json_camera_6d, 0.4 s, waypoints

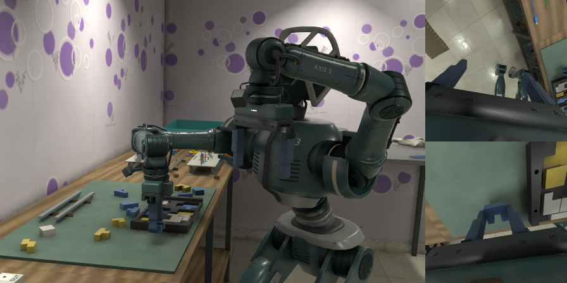R -154 217 1272, -2 99 17, 14 -16 98, 41. L 91 46 898, -3 99 17, -66 -15 74, 110. Base. Camera 499, 3 -99 -17
{"right": {"position": [-0.154, 0.217, 1.272], "rotation": [-0.990, -0.044, 0.134, 0.139, -0.162, 0.977], "gripper": 0.041}, "left": {"position": [0.091, 0.046, 0.898], "rotation": [-0.753, 0.086, -0.652, -0.657, -0.148, 0.739], "gripper": 0.110}, "base": [0.000, 0.000, 0.000]}

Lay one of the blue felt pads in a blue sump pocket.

{"right": {"position": [-0.164, 0.193, 1.372], "rotation": [-0.733, -0.072, 0.676, 0.680, -0.106, 0.726], "gripper": 0.038}, "left": {"position": [0.091, 0.046, 0.898], "rotation": [-0.753, 0.086, -0.652, -0.657, -0.147, 0.739], "gripper": 0.110}, "base": [0.000, 0.000, 0.000]}
